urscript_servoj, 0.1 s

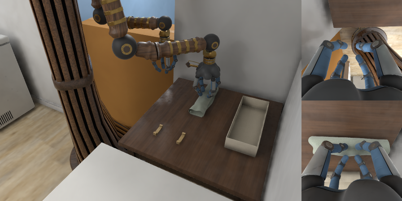R joints 78 10 -78 88 10 -90 -1, 556 -331 881, 1 0 -100, 100 1 1, 39, tips 0 -30 179, 29 -1 179, -1 29 178, -31 1 180. L joints -79 -3 39 97 2 -95 128, 423 -37 902, 0 0 -100, -6 -100 0, 44, tips 0 32 179, 32 0 179, 0 -32 179, -33 0 179. Torso joints 664. Base. Camera -15 -1296 1611, 21 79 -58, 96 -28 -4
servoj([1.3610, 0.1827, -1.3615, 1.5373, 0.1740, -1.5639, -0.0095]) # right
rq_move(204) # right
set_thumb([0.000, -0.030, 0.179]) # right
set_index([0.029, -0.001, 0.179]) # right
set_middle([-0.001, 0.029, 0.178]) # right
set_ring([-0.031, 0.001, 0.180]) # right
servoj([-1.3858, -0.0492, 0.6723, 1.6903, 0.0292, -1.6499, 2.2297]) # left
rq_move(198) # left
set_thumb([0.000, 0.032, 0.179]) # left
set_index([0.032, 0.000, 0.179]) # left
set_middle([0.000, -0.032, 0.179]) # left
set_ring([-0.033, 0.000, 0.179]) # left
set_torso([0.664])
set_base([0.000, 0.000, 0.0000])

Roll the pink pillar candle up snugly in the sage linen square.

servoj([1.2720, 0.2568, -1.3117, 1.4897, 0.2514, -1.5475, 0.0196]) # right
rq_move(200) # right
set_index([0.029, 0.000, 0.179]) # right
set_middle([-0.002, 0.032, 0.181]) # right
set_ring([-0.031, 0.000, 0.180]) # right
servoj([-1.3861, -0.0495, 0.6719, 1.6923, 0.0292, -1.6518, 2.2307]) # left
rq_move(197) # left
set_ring([-0.032, 0.000, 0.179]) # left
set_base([0.000, 0.000, 0.0005])
